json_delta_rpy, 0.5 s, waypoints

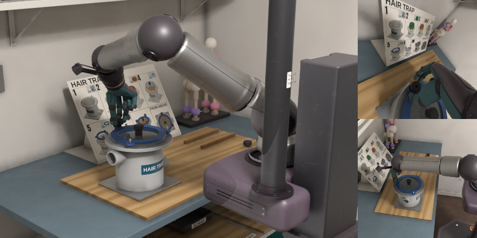R 579 94 198, -1 1 -100, 53 -85 -1, 36, tips 15 21 124, 24 72 126, 6 72 125, -10 40 64, -22 40 56. Base. Camera -712 1014 685, 71 -64 -29, -67 -74 0

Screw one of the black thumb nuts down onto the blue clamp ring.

{"arm": {"position": {"x": -0.9, "y": 1.6, "z": -0.3}, "rotation": {"roll": -0.2, "pitch": -0.6, "yaw": 54.1}, "grip": 0.38, "thumb": {"thumb_x": -0.1, "thumb_y": 0.1, "thumb_z": 0.0}, "index": {"index_x": 0.0, "index_y": 0.7, "index_z": 0.0}, "middle": {"middle_x": 0.0, "middle_y": -0.1, "middle_z": 0.0}, "ring": {"ring_x": 0.0, "ring_y": 0.1, "ring_z": 1.4}, "little": {"little_x": 0.4, "little_y": -0.2, "little_z": 1.4}}}
